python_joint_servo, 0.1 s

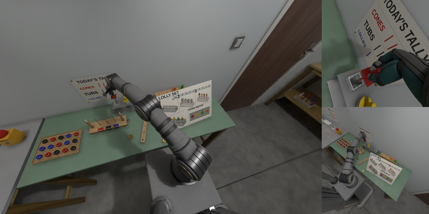R joints -31 61 -3 43 8 39 -7, 624 343 183, 0 1 -100, 84 54 0, 8, tips 13 30 104, 18 49 105, 3 51 105. Torso joints 593. Base. Camera 12 141 757, 58 -16 -80, -26 -97 0
arm.servo_j([-0.534, 1.058, -0.055, 0.759, 0.137, 0.681, -0.118])
arm.gripper.move(0.008)
arm.move_thumb(0.013, 0.030, 0.104)
arm.move_index(0.018, 0.049, 0.105)
arm.move_middle(0.003, 0.051, 0.105)
torso.move(0.593)
base.move(0.000, 0.000, 0.000)

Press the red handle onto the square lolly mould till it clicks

arm.servo_j([-0.517, 1.117, -0.025, 0.784, 0.150, 0.603, -0.158])
arm.gripper.move(0.000)
arm.move_thumb(0.012, 0.040, 0.100)
arm.move_index(0.017, 0.045, 0.104)
arm.move_middle(0.004, 0.044, 0.102)
